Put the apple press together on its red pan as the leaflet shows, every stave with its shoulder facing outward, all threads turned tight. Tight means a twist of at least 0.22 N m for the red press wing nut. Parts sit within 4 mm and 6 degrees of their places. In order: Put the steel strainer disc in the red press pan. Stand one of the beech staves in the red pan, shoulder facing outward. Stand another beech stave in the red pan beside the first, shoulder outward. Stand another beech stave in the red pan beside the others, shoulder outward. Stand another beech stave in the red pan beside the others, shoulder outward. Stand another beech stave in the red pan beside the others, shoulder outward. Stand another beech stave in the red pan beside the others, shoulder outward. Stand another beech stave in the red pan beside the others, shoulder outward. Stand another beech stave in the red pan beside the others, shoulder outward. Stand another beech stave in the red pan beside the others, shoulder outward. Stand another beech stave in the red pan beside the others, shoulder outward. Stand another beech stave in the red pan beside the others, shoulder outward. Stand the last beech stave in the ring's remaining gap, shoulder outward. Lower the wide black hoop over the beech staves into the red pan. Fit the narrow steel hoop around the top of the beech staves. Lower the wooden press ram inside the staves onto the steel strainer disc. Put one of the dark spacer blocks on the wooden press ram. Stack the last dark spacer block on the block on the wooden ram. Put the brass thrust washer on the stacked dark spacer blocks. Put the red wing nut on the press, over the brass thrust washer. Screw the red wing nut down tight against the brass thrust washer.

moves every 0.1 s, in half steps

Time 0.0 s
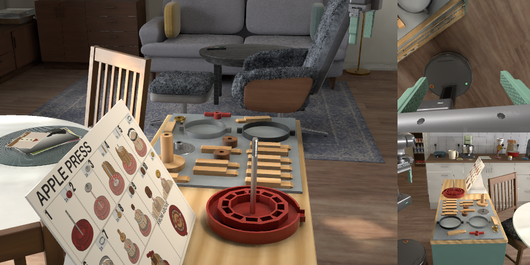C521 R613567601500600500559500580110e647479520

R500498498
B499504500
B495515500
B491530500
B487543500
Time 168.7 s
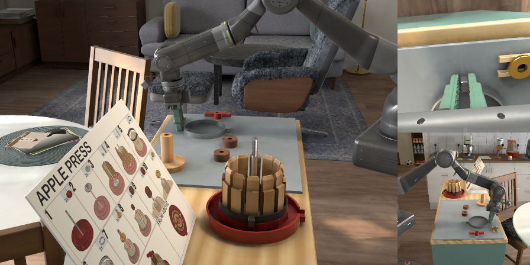C521 R483637610513599498514500599012e553533588

hold
R502496502
R502484502
R504468497498502500500
R510448478496510499500
R519436456495520497500
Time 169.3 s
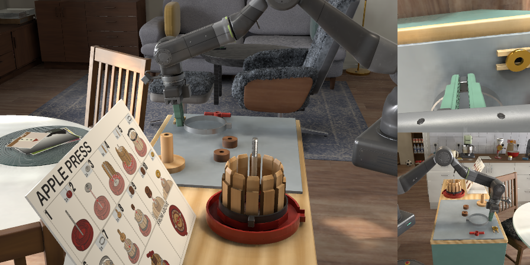C521 R484632609513599496518501598012e555529588

R526436435495530497500
R531444422493536495500
R534448413495536493500
R536450411497536492500
R537450407497538492500
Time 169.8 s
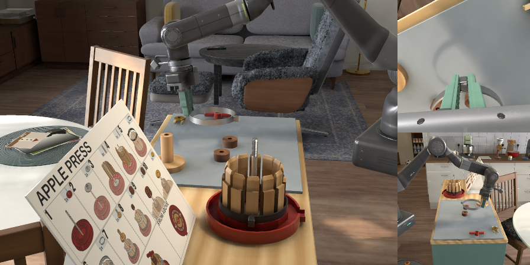C521 R491617587515598488548503588012e564516579

R539450406499538492500
R541450406499536494500
R541450406497534494500
R539448406495534495500
R537446405493534497500
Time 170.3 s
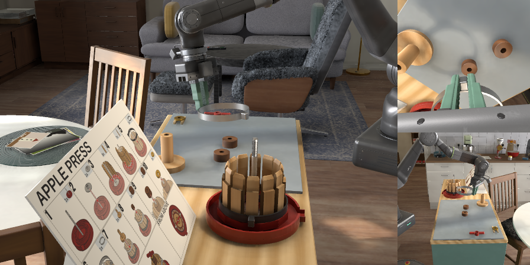C521 R501604561514597482575501566012e576504569

R537446405491532497500
R539446404489532498500
R537448405489534498500
R539450404491534497500
R541456404491534495500
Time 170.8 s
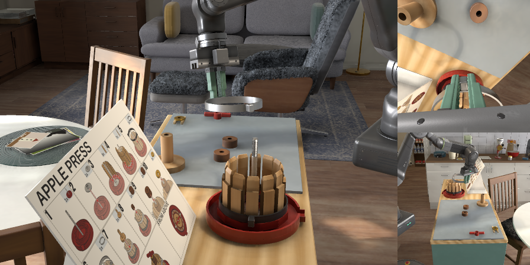C521 R511591535508596471592504539012e590495562

R543462404493536493500
R546472409499536492500
R547482415505536493500
R544494424509536494500
R543506430513534496500
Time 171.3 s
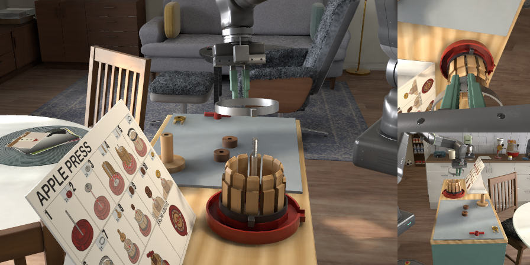C521 R522585511503596472600498505012e601490555

R538520439518530499500
R534532448521526503500
R521542468514516502500
R510546486506506501500
R502548500500502502500
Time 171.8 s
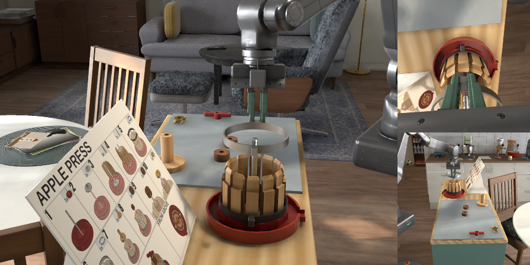C521 R529595499499599486599499486012e603493545

R500546502
R502540502
R502532502
R502518502
R500504502
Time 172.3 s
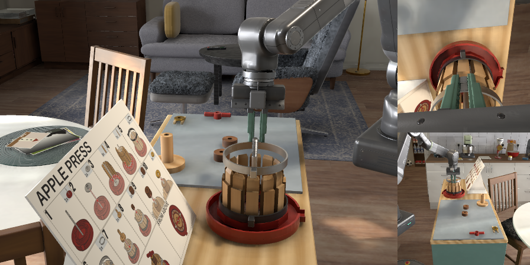C521 R529605499498599486599500485012e600495542

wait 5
R500498502
hold
hold
hold
R502500502498502500500
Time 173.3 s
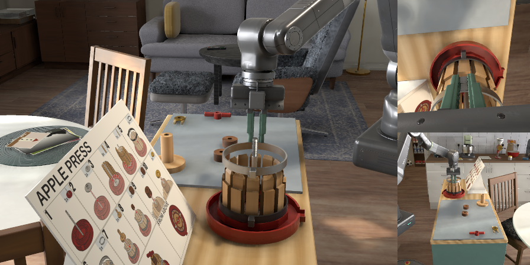C521 R529605500498599486599500485012e600496542

R502506502
R502510502496500501500
R500512500
R500512500
R502512500
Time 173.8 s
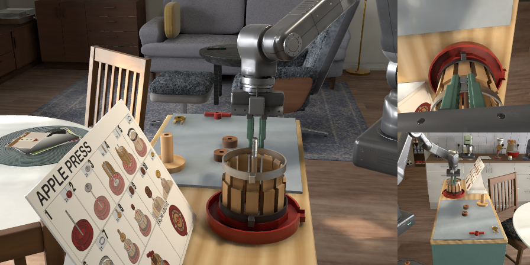C521 R529609499498599485599500485012e598496542

R502514502
R502514502
R500514502
R502514502
R502512502
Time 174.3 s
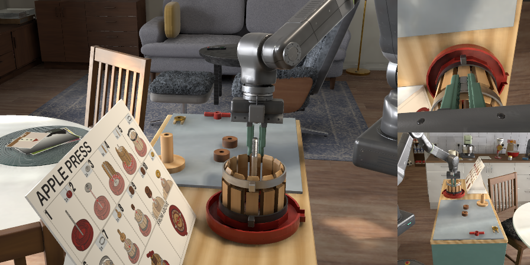C521 R529613500498599485599500485012e597498541

R502510502
hold
hold
hold
R500498500500500500534
hold
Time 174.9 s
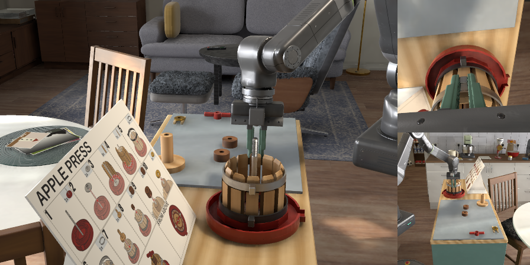C521 R529614500498599485599500485012e596499540

hold
hold
hold
hold
hold
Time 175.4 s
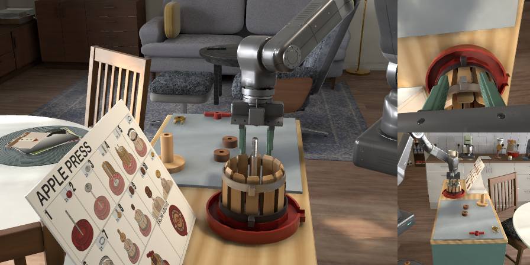C521 R529614499498599485599500485046e596499540

hold
R503492504
R503480506
R499466508
R496458511
R480464526502502500500
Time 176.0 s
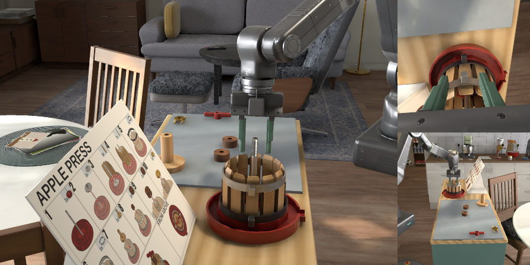C521 R529608501498599485599500485046e598496543

R449476547506504499500
R425488563508506499500
R418494569508506499500
R420496568508504497500
R420496568508502497500
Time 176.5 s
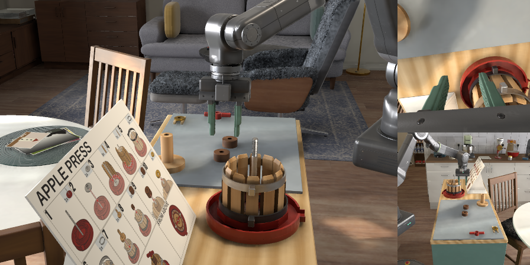C521 R510605516499600491598499481046e588501547

R420496568508502497500
R420496568508504499500
R422498568506504499500
R422500568506504499500
R424500566506504501500
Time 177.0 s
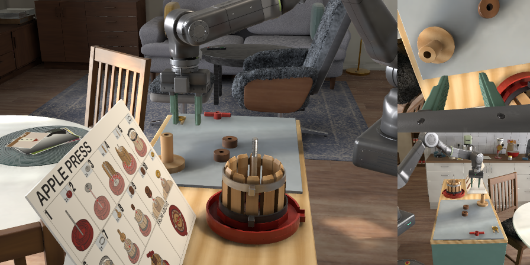C521 R488604535502600497597498477046e573512552

R429500563505504503500
R449506547505502503500
R476516524
R495516505
R502506500
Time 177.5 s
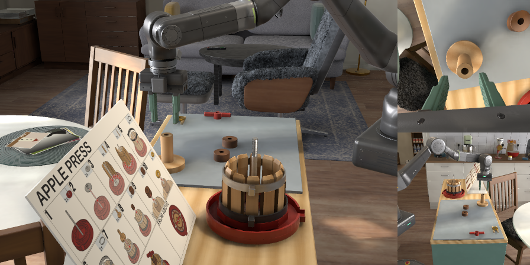C521 R476607544501600500597500476046e564521555

hold
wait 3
R504498499
R506498499
hold
hold
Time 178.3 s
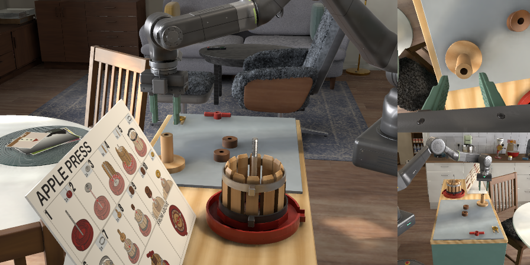C521 R477608544500600500597500476046e565520555

hold
R502510502
R504524501
R504536499
R504540499498500500500
R504536499
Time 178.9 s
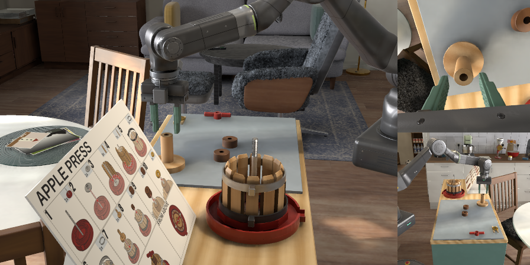C521 R477615544500600500597500476046e563523554

R502526502
R502514500
hold
hold
hold
R502496502500500502460
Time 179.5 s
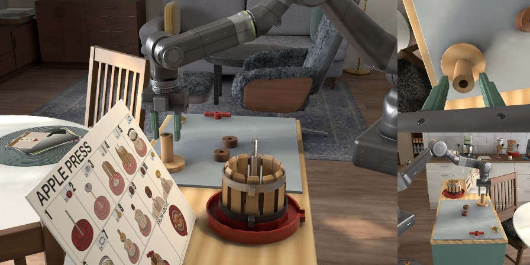C521 R477619544500600499597499476046e562524554

R502496502500500502460
R504498499500500500460
hold
R502498500500500500460
hold
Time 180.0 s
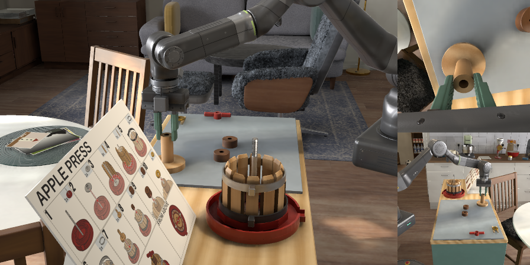C521 R477619544500600500597500476029e562524554

R502490502
R502478502
R509458492500498500500
R519440479500496500500
R530430462500492500500
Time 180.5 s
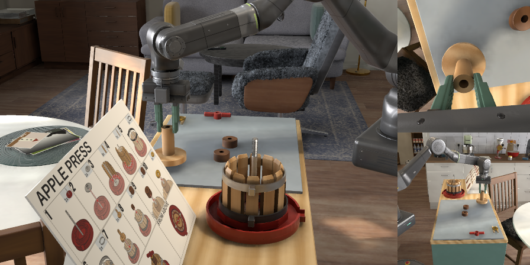C521 R478611542500600500597500477029e565520554

R542432448502488498500
R548434435501484496500
R551438431500484498500
R553440430498486498500
R553440432498486498500
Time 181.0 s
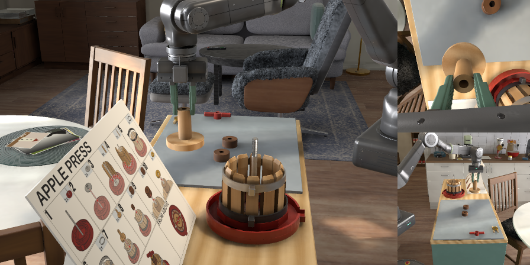C521 R490594525502600500599498490029e576510548

R553438432498486500500
R553438432498486500500
R554438434498488500500
R554438434496488501500
R556442434496486503500
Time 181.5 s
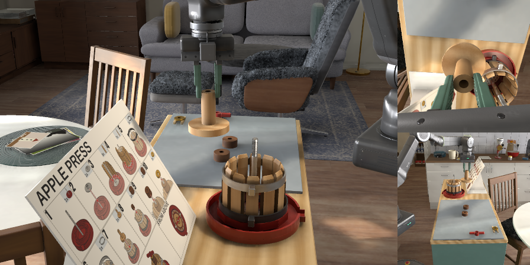C521 R504578507501600498600499503029e588502543

R557448431498486502500
R561456429500484502500
R565466426500482500500
R563480430502482500500
R558496435502484500500
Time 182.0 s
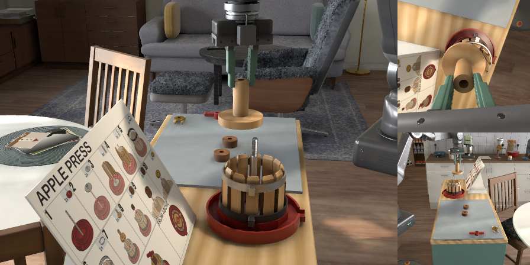C521 R521568487500600499598500518029e599499537

R543510452502488500500
R521518478
R506518497500498500500
hold
hold
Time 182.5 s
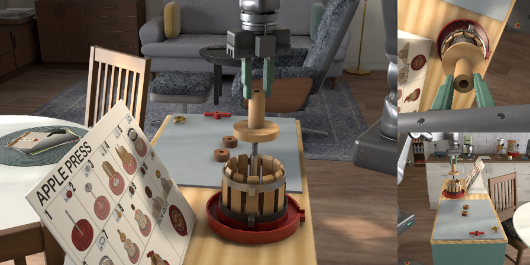C521 R526572480500600500597500524029e601499534

hold
hold
hold
R499500504
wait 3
R502502502
